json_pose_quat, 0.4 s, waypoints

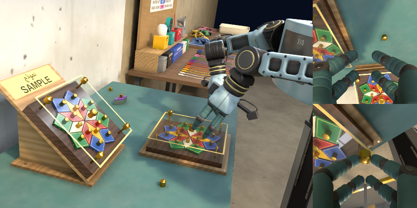R 287 -79 112, -21 36 -91, -87 -50 1, 14, tips 18 -14 131, 19 16 131, -19 9 128, -19 -9 128. L 436 212 173, 36 -21 -91, 50 86 0, 20, tips 18 18 131, 19 -18 131, -19 -18 131, -19 18 131. Base. Camera 659 967 522, -11 -93 -36, -99 8 10
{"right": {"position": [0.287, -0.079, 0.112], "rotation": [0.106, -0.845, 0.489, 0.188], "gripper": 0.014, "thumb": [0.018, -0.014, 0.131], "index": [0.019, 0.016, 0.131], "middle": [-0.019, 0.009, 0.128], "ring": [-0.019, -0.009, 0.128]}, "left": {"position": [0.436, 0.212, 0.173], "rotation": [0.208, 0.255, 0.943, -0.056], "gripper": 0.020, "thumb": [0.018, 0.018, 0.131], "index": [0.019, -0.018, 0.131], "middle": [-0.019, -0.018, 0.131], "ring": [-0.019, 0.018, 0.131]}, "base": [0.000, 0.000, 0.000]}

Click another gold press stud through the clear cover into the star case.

{"right": {"position": [0.281, -0.047, 0.102], "rotation": [0.102, -0.865, 0.452, 0.194], "gripper": 0.000, "thumb": [0.018, -0.010, 0.129], "index": [0.019, 0.008, 0.128], "middle": [-0.019, 0.008, 0.128], "ring": [-0.019, -0.008, 0.128]}, "left": {"rotation": [0.209, 0.255, 0.943, -0.057], "index": [0.019, -0.019, 0.131]}}
